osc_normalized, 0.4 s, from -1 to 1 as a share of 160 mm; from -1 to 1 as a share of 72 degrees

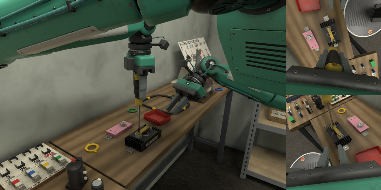R 391 32 102, 2 77 -63, 100 -3 -1, 24. L 400 163 191, 0 2 -100, -99 16 0, 31. Camera -116 492 414, 78 -51 -35, -55 -83 0

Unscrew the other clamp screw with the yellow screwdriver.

[0.000, 0.000, 0.000, 0.000, 0.000, 0.000, 0.57, 0.008, 0.001, 0.001, 0.002, -0.007, 0.642, 1.00]
